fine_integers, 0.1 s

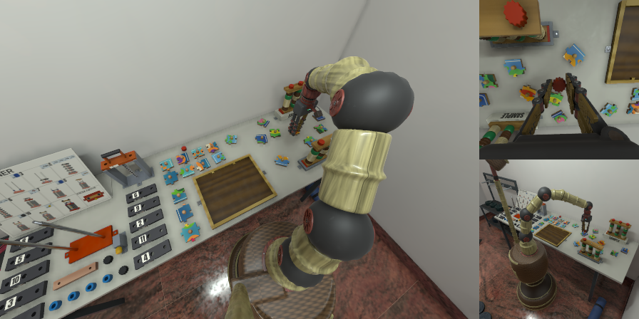R 598 -212 205, 0 0 -100, -31 95 0, 30. Base. Head -9 56. Camera 47 178 823, 55 -9 -83, -16 -99 0
59803,-21180,20535,-4957,30988,65,3023,0,0,0,-1592,9767

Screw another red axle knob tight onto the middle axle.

57864,-26298,21780,-7392,30541,-52,2223,3,-3,0,-1595,9767
